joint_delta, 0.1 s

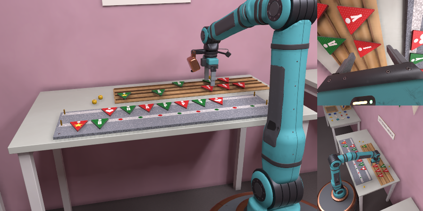R joints 8 0 111 0 70 -82, 630 -77 59, 0 0 -100, -96 27 1, 93. Camera -554 694 499, 86 -36 -38, -39 -92 -3

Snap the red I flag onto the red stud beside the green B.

R502503499496498500500
